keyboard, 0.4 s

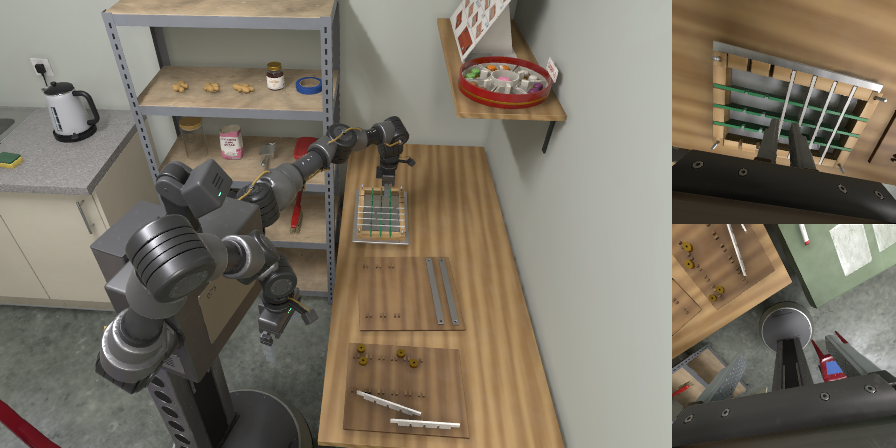R -128 937 679, 0 100 0, -37 0 -93, 110. L 186 1159 1500, 0 100 0, -8 0 -100, 15. Base. Camera 1268, -1 66 75, 100 1 0

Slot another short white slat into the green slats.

B 0 0 1.0
